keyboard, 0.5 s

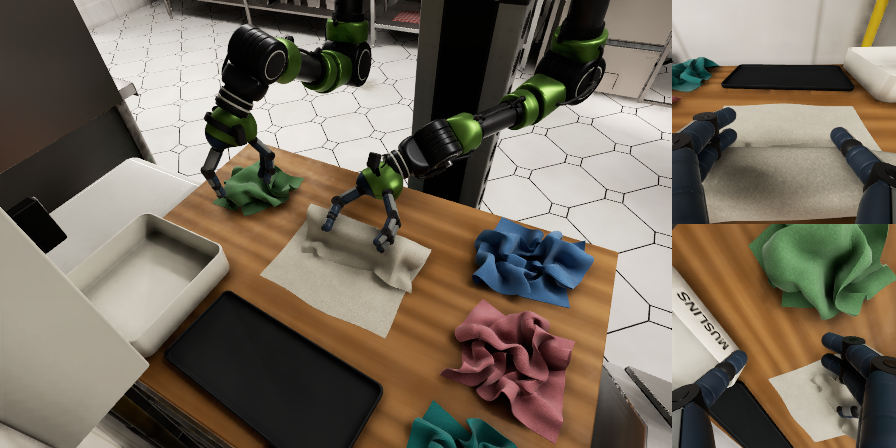R -217 488 589, -5 99 -9, 81 9 57, 74, tips 0 -46 146, 12 45 146, -12 45 147. L -7 536 487, -47 31 -82, -84 10 52, 94, tips 0 56 145, 12 -55 147, -12 -55 147. Base. Camera 600, -5 72 69, 100 7 0

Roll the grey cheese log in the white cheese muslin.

L> d4 f1 w7
